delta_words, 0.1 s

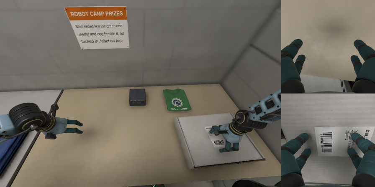R 419 599 192, 1 100 -4, -8 4 100, 80, tips 19 -45 131, 19 52 131, -19 50 131, -19 -45 131. L -349 513 210, -4 98 21, 98 0 21, 99, tips 19 58 131, 19 -57 132, -19 -58 131, -19 58 131. Base. Head -3 49. Camera 678, 0 75 66, 100 0 0

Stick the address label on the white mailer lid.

R up 3 near 1 tipnear 1 close 9t500500500i500491501m500494501r500500500 L right 1 tipaway 0 open 1t500500500i500499500m500501499r500500500 B500500500
